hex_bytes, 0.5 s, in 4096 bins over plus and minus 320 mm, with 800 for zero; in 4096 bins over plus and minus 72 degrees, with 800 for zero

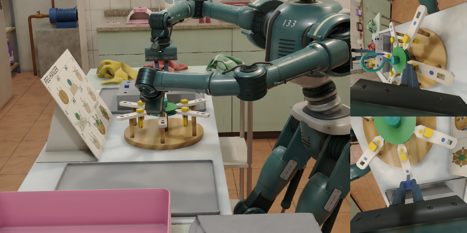R -62 539 2003, 1 100 1, -100 1 -3, 17. L -59 569 1766, 16 65 75, -12 76 -64, 0. Base. Camera 697, -1 32 95, 100 3 0

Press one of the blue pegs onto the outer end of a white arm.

8047E789580080181DFFF800818813800800800FF9800800800
